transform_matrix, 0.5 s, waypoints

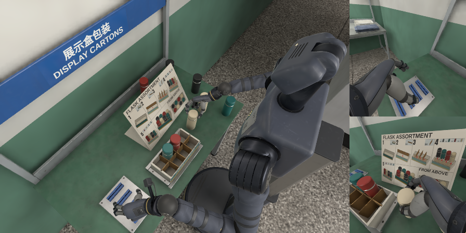R 386 -147 953, -3 67 -74, 100 5 0, 50, tips 15 14 124, 23 79 125, 6 80 125, -9 40 62, -21 39 56. L 416 420 1052, 58 -28 -77, -43 -90 0, 86, tips 15 3 124, 24 -97 126, 7 -97 125, -10 -40 66, -22 -39 60. Base. Camera 178 531 2024, 23 -48 -85, -87 -49 4
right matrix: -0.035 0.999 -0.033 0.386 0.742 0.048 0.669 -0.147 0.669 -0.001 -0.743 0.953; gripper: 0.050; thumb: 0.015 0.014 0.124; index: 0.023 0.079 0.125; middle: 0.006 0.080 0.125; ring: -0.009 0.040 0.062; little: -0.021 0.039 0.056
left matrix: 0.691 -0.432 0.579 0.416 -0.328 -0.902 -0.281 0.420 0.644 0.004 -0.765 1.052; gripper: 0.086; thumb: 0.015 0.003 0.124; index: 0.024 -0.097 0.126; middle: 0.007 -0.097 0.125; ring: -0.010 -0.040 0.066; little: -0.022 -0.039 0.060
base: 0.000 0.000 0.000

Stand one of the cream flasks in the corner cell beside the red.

right matrix: -0.089 0.993 -0.080 0.386 0.737 0.119 0.665 -0.124 0.670 0.000 -0.743 1.015; gripper: 0.035; thumb: 0.016 0.034 0.121; index: 0.022 0.067 0.124; middle: 0.006 0.068 0.123; ring: -0.010 0.041 0.057; little: -0.021 0.041 0.052
left matrix: 0.691 -0.432 0.580 0.416 -0.328 -0.902 -0.281 0.420 0.644 0.004 -0.765 1.052; gripper: 0.085; index: 0.024 -0.097 0.125; little: -0.021 -0.039 0.060
